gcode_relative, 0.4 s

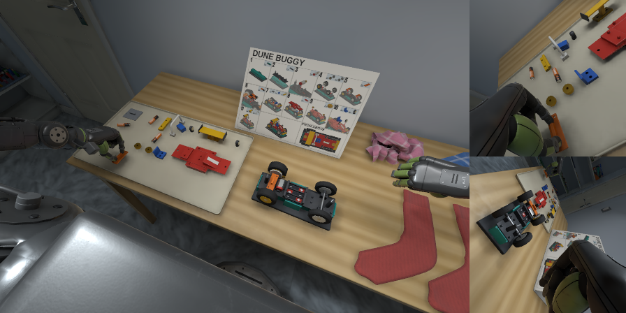R 475 -268 160, 43 17 -89, -7 99 15, 0, tips 21 44 80, 17 48 124, 6 43 75, -10 40 66, -22 39 60. L 320 554 62, -1 0 -100, -100 -1 1, 12, tips 15 -24 125, 16 -58 126, 7 -44 64, -10 -41 58, -22 -41 53. Base. Head 22 55. Camera 88 29 626, 53 22 -82, 38 -93 0

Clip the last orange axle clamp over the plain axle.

T1 G91 G1 X0.2 Y0.3 Z0.0
T2 G91 G1 X3.5 Y-29.1 Z5.8 A0.0 B0.0 C0.0 S0.1
T2 M100 (ring) -0.9 -1.4 -1.5
